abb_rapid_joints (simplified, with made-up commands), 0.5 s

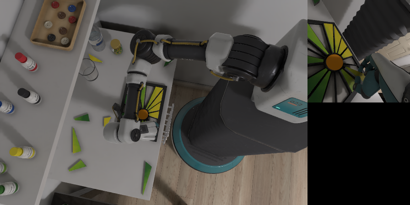R joints -14 60 107 94 -97 -114, 234 -377 26, 4 8 -100, -62 79 4, 6, tips 17 32 107, 18 60 108, 7 44 66, -10 42 59, -22 40 53. Torso joints 438. Base. Camera 343 -302 1038, -23 -10 -97, -38 92 -1
MoveAbsJ [-14.3,59.6,107.3,94.5,-96.9,-114.1], v10, fine, tool0;
g_MoveTo 5.6;
Set_thumb [17.2,31.7,106.7];
Set_index [18.3,60.5,108.3];
Set_middle [6.7,44.2,65.8];
Set_ring [-10.2,41.7,58.6];
Set_little [-22.0,40.5,53.2];
Set_torso [437.7];
Set_base [0.0,0.0,0.0];

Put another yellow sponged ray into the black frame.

MoveAbsJ [-14.9,59.0,106.3,93.7,-96.4,-114.7], v20, fine, tool0;
g_MoveTo 1.7;
Set_thumb [17.0,33.6,104.9];
Set_index [19.0,56.3,106.1];
Set_middle [6.8,44.2,65.3];
Set_ring [-10.3,41.9,58.5];
Set_little [-21.7,41.0,52.8];
Set_base [0.0,0.2,0.0];
